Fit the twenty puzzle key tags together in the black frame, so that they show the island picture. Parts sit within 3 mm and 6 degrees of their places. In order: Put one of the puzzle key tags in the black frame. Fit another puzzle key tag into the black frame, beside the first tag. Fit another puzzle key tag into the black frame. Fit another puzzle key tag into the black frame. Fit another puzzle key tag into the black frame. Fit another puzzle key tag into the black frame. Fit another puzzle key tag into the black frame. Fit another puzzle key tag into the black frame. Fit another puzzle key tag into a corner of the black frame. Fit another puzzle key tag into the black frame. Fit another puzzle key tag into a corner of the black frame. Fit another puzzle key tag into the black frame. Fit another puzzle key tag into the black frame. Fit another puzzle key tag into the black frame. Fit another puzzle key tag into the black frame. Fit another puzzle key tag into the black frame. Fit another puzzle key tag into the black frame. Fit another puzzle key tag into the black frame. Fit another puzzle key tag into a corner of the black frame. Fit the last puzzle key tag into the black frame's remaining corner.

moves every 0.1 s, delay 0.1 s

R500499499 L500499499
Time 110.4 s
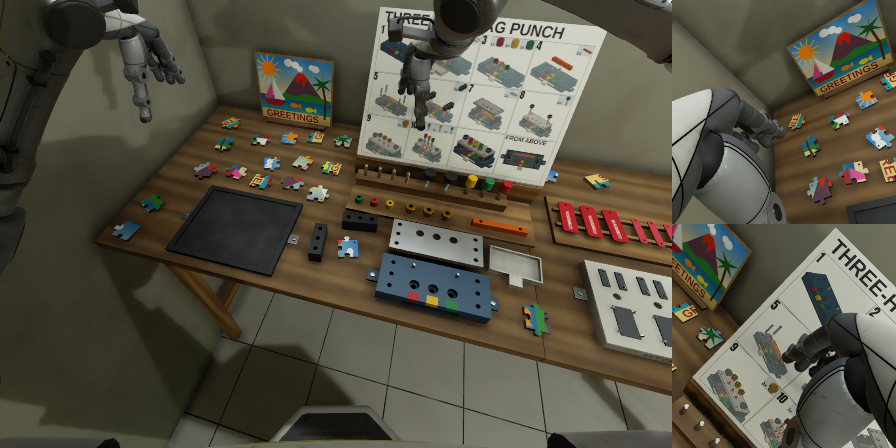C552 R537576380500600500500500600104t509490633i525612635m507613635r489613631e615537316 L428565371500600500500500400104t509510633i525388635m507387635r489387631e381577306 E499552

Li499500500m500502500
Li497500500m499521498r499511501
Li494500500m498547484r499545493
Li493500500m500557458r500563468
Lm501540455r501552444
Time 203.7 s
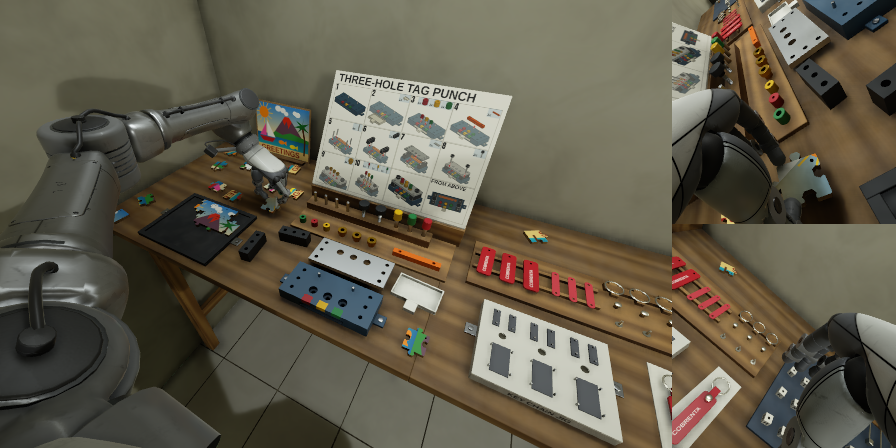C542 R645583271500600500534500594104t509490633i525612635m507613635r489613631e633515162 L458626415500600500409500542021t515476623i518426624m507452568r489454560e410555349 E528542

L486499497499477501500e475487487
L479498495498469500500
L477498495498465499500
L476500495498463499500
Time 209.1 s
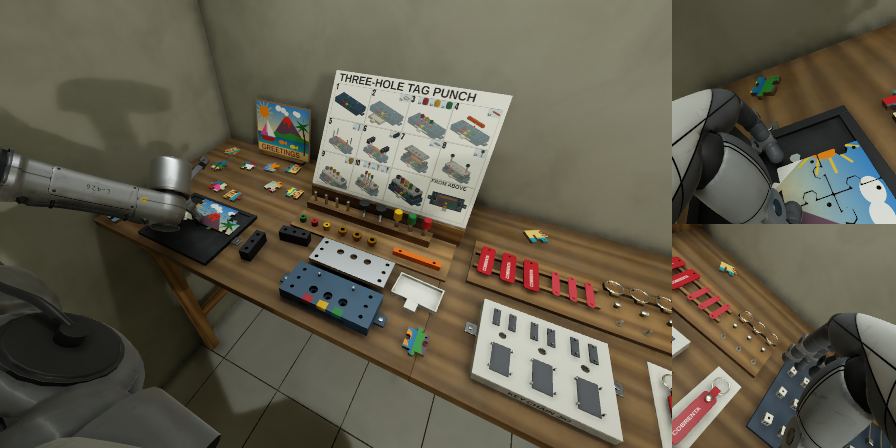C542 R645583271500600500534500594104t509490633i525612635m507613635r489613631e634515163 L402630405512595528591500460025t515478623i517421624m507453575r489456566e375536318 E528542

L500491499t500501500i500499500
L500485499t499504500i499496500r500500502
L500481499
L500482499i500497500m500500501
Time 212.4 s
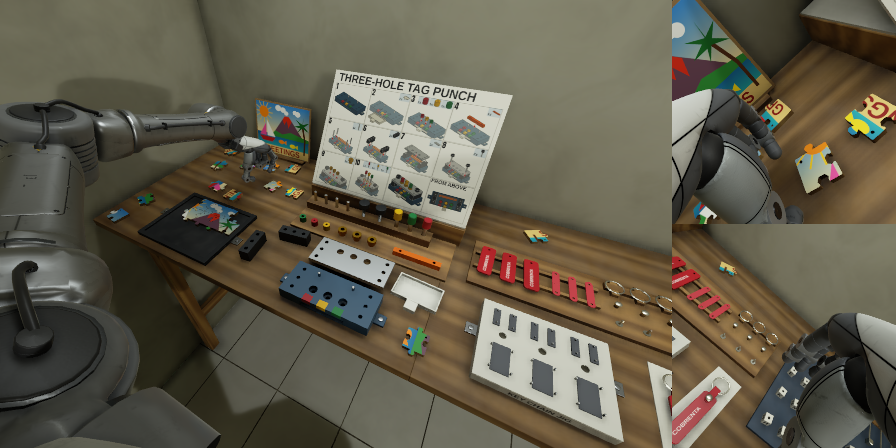C542 R645583271500600500534500594104t509490633i525612635m507613635r489613631e633515162 L446624443500600500438500422031t514482623i516417624m507453580r489456571e402550345 E528542

L508516501
L503511500
L500506499
L500502499
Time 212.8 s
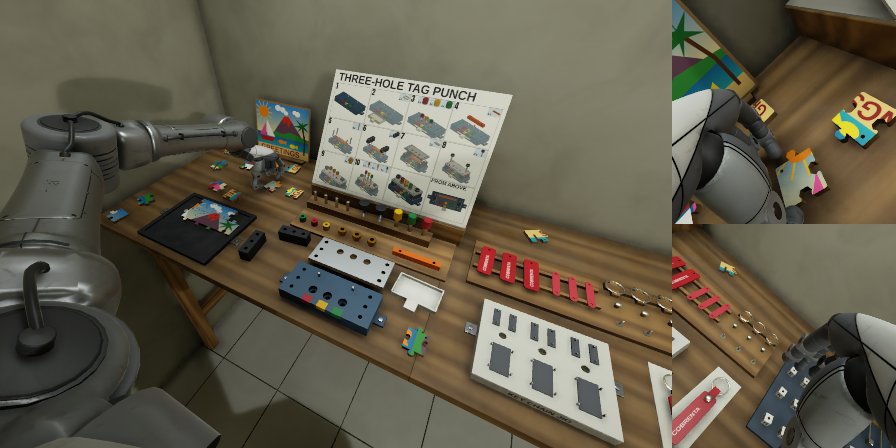C542 R645583271500600500534500594104t509490633i525612635m507613635r489613631e633515162 L451632444500600499437500422031t514482623i516417624m507453580r489456571e406554347 E528542

hold
hold
Lt500498499i500502499
Lt501495500i500505500
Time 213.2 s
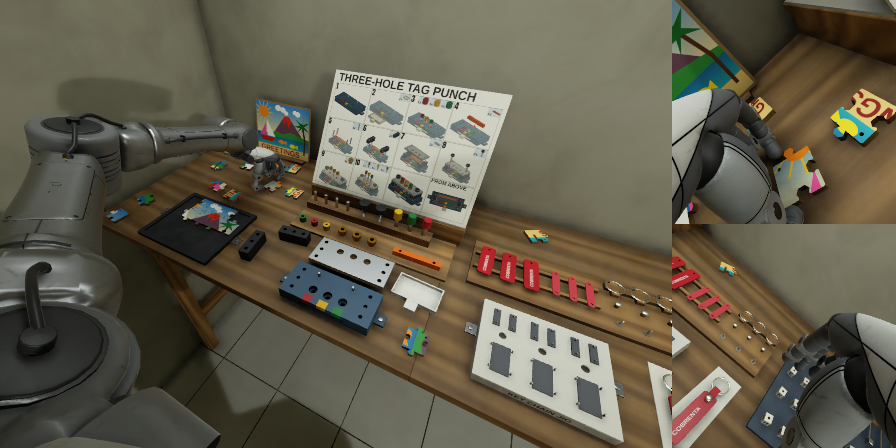C542 R645583271500600500534500594104t509490633i525612635m507613635r489613631e633515162 L451633444500600500437500422031t514482622i516417624m507453580r489456571e406555347 E528542

hold
Li501505500
Li501506500
Li501506500
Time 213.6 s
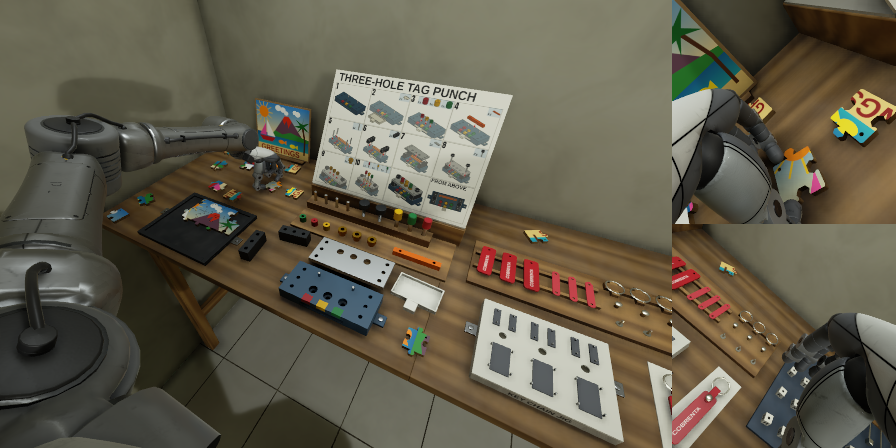C542 R645583271500600500534500594104t509490633i525612635m507613635r489613631e633515162 L451633444500600500437500423023t515477622i517423624m507453580r489456571e406555347 E528542

Lt500497500i500502500
Lt500496499i500502499m500500499
Lt500494499i500504498m500500497r500500498
L500497499t500496499m500500496r500500497
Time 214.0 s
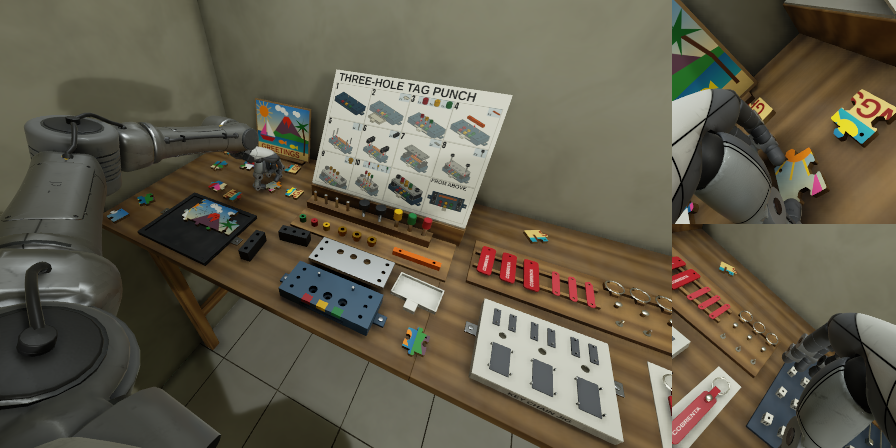C542 R645583271500600500534500594104t509490633i525612635m507613635r489613631e633515162 L451633444500600500437500422021t515476622i517426624m507453580r489456571e406555347 E528542

L499493499t500495499i501505499r500500497e502494501
L499488499t500494499i501506499m500500497r500500497
L500484498t500493499i501506498m500500497r500499497
L500484498t500492498i501508497m500500497
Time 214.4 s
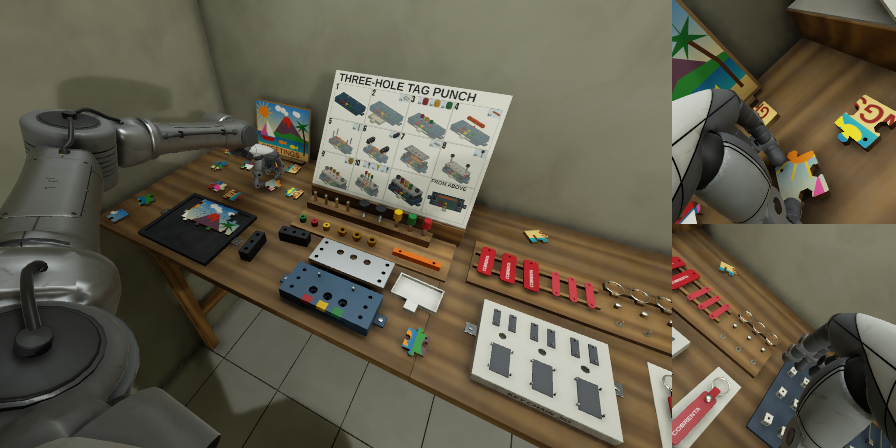C542 R645583271500600500534500594104t509490633i525612635m507613635r489613631e633515162 L451630444500600500437500423020t515476622i518426624m507453575r489456567e406553347 E528542

L500486499t500491498i501509497m500500497r500499497
L500492499t501490498m500500497
Lt501490498i502510497r500499497
Lt501489497i502511496m500499497
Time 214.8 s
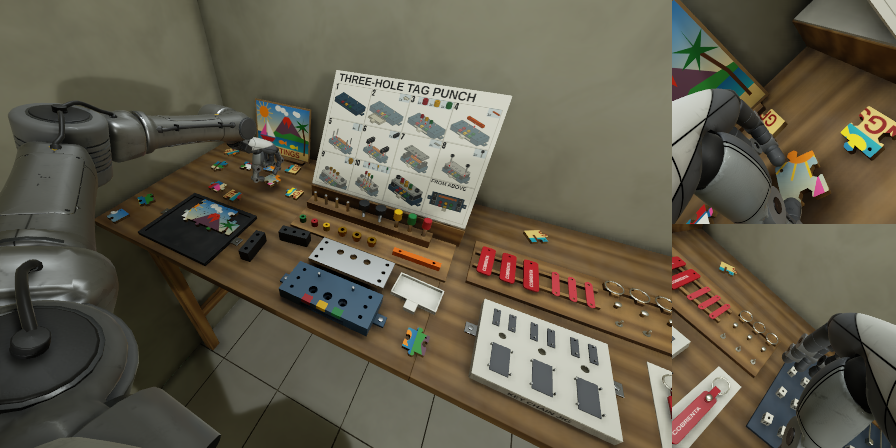C542 R645583271500600500534500594104t509490633i525612635m507613635r489613631e633515162 L451626444500600500437500422020t515476623i517426624m507453571r489455564e405550346 E528542

Lt501489497r500499498
L498499498t501489497m500499498
L486498492500498499500t501489498r500499499
L472498485499496498500t501489498m500499499
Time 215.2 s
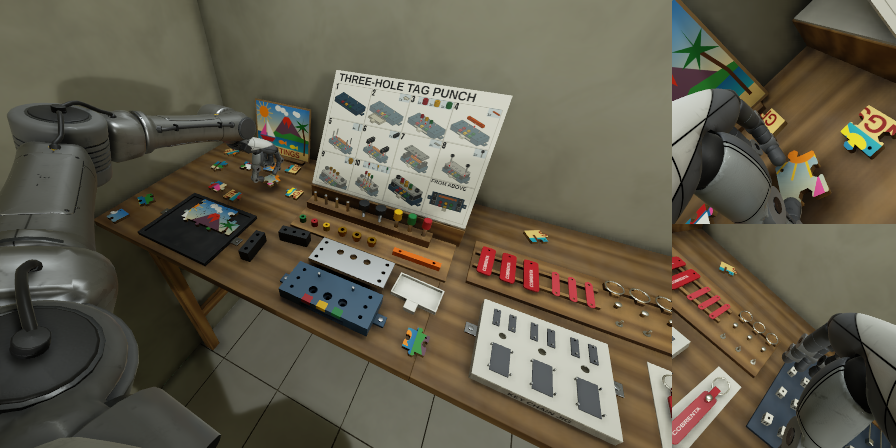C542 R645583271500600500534500594104t509490633i525612635m507613635r489613631e633515162 L451626444500600500437500423020t515476622i518426624m507452569r489454561e405550346 E528542

L460498479499495498500t501489497
L455499476498495498500
L453498476498494497500
L453498476498494497500
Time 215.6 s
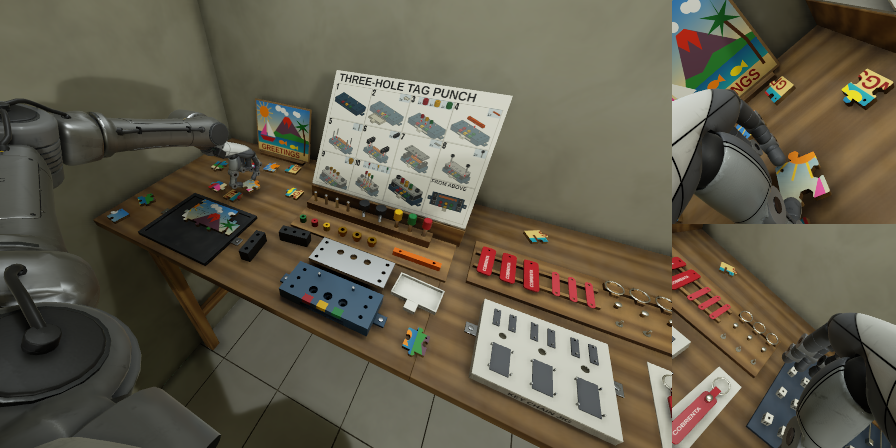C542 R645583271500600500534500594104t509490633i525612635m507613635r489613631e633515162 L436626437502600498442500419021t515475623i518426624m507451568r489453561e394546339 E528542

L452499475498494497500
L453499475498494497500e481486479
L452498475498494497500
L454498476498494497500
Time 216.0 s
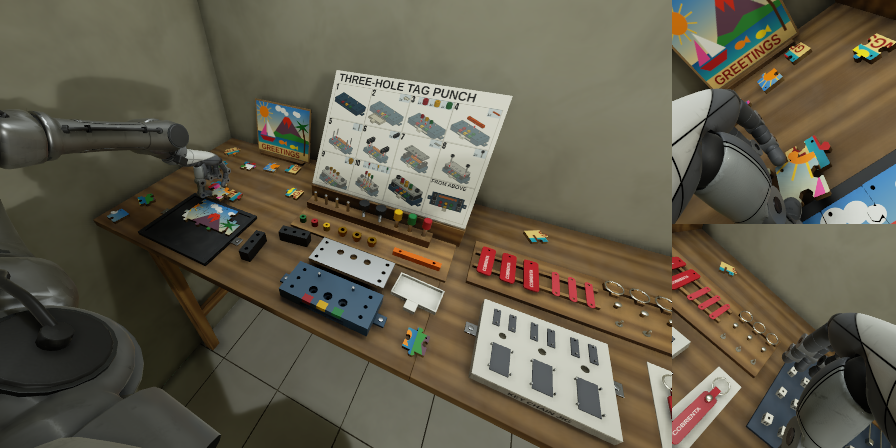C542 R645583271500600500534500594104t509490633i525612635m507613635r489613631e634515162 L414626426508600496451501413021t515475622i518426624m507451568r489453561e383541328 E528542

L456500477498494497500
L460502479498495498500
L468505483499496498500
L477506487499497499500
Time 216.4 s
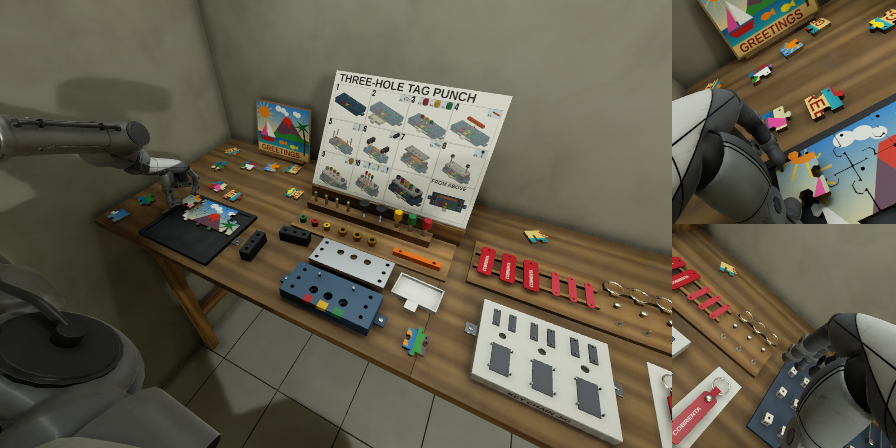C542 R645583271500600500534500594104t509490633i525612635m507613635r489613631e634515163 L398626418511599495457501410021t515475622i518426624m507451568r489453561e377537321 E528542

L488504493
L496501497
hold
hold
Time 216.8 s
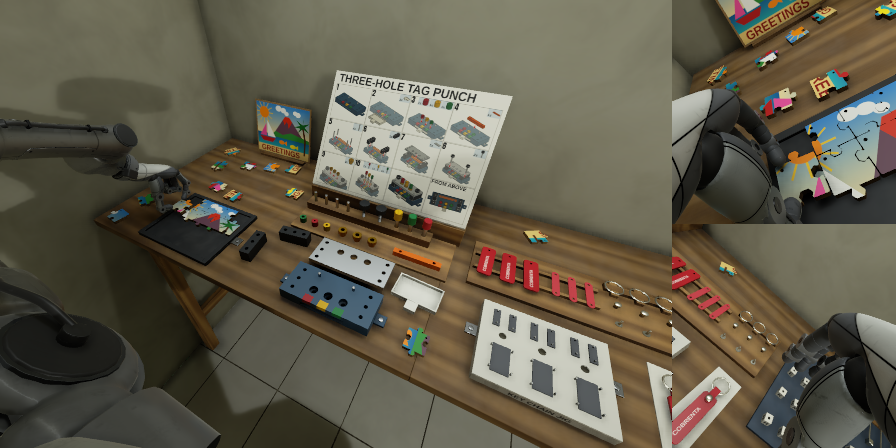C542 R645583271500600500534500594104t509490633i525612635m507613635r489613631e634515162 L392628414513599495459500409021t515475622i518426624m507451568r489453561e376536319 E528542

L499500499498499497500
L498500499497499493500
L498500499
hold
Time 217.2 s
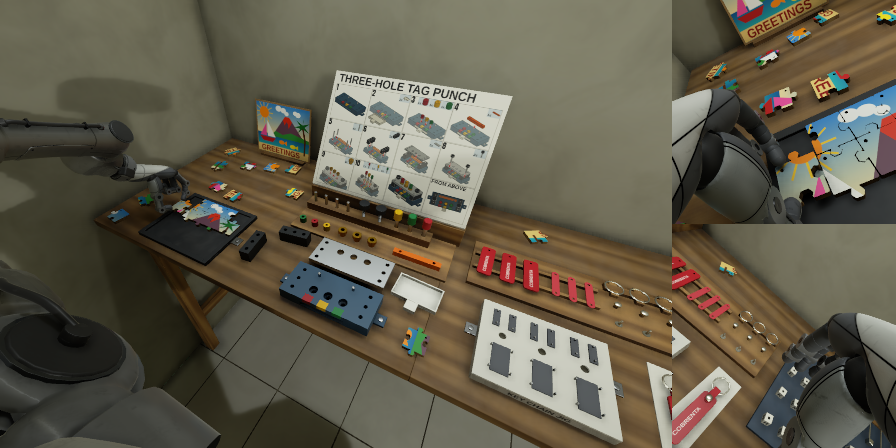C542 R645583271500600500534500594104t509490633i525612635m507613635r489613631e634515162 L391629414518598492460500408021t515475622i518426624m507451568r489453561e376538320 E528542

L501499499
L501500499
L501501499
L500501499
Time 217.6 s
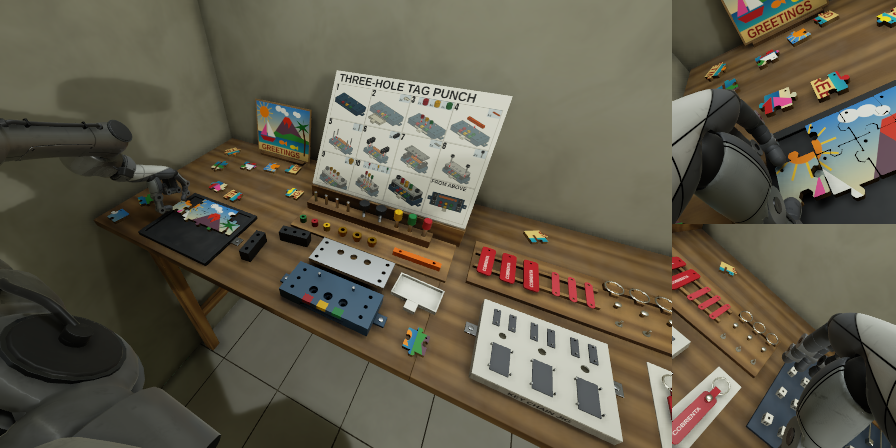C542 R645583271500600500534500594104t509490633i525612635m507613635r489613631e634515163 L392629414519598492460500408021t515475622i518426624m507451568r489453561e376539320 E528542

L500501499
L500501498
hold
hold
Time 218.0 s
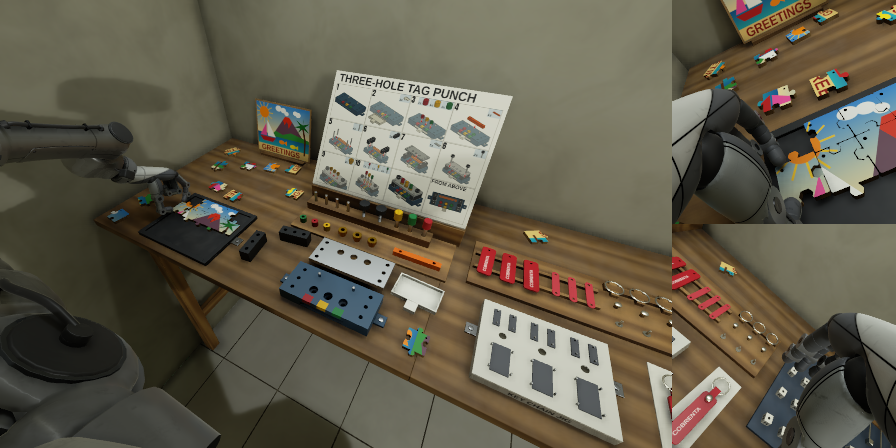C542 R645583271500600500534500594104t509490633i525612635m507613635r489613631e634515162 L392630414519598492460500408021t515475622i518426624m507451568r489453561e377539320 E528542

hold
L500501499
L500503499t501492498i501509497
Lt500497499i500503499
Lt500501500i500499500
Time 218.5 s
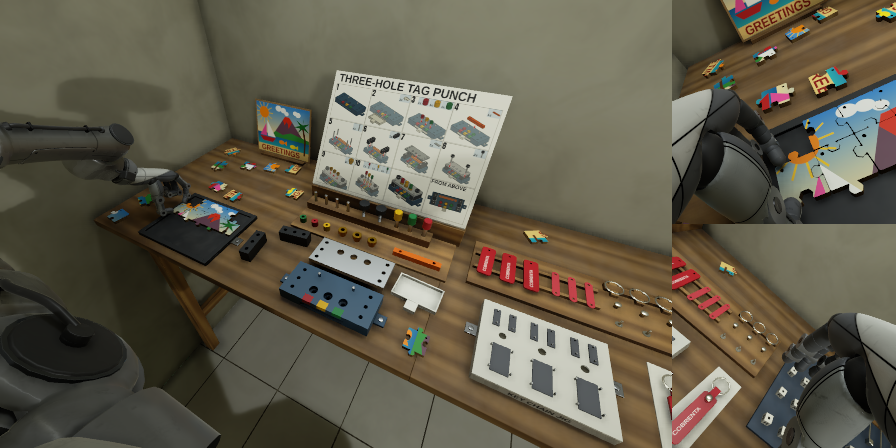C542 R645583271500600500534500594104t509490633i525612635m507613635r489613631e634515162 L392631414519598492460500408021t515476622i518426624m507451568r489453561e377540320 E528542

L500499499
Lt500501500i500498500
Lt499503500i499496500m500501503r500501503
Li499496500m500502507r500501505
